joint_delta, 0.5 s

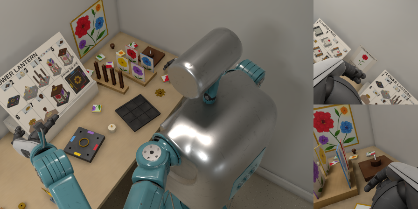R joints 10 34 -5 76 84 -33 7, 529 -329 46, 30 74 -60, 93 -38 0, 39, tips 15 10 125, 15 84 125, 6 44 74. L joints 88 125 -41 126 114 -60 103, 317 429 575, 69 -64 -33, -55 -76 34, 96, tips 15 12 123, 21 -106 124, 4 -106 125. Torso joints 383. Base. Camera -256 510 1279, 44 -42 -80, -70 -71 -2

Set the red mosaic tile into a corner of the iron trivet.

R538447503388550499369501t500500500i500500500m500500500 L498498501500498501502500 B500500500
